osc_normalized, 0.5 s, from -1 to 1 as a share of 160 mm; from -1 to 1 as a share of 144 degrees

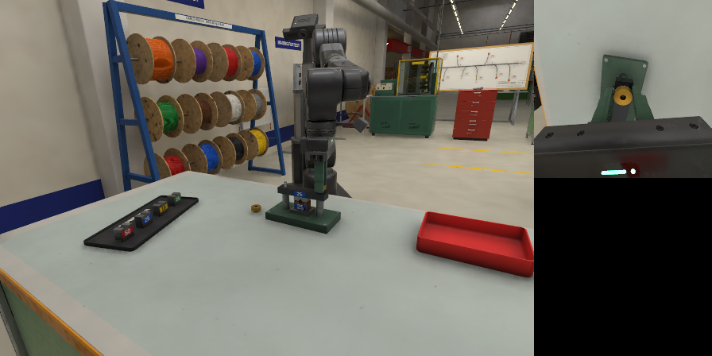R 586 -130 1021, -1 0 -100, 91 -41 0, 27. Base. Camera 1241 -298 1257, -95 6 -30, 8 100 -5

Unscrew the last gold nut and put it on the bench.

[-0.003, 0.005, 0.002, 0.001, 0.000, 0.446, 1.00, 0.000, 0.000, 0.000]
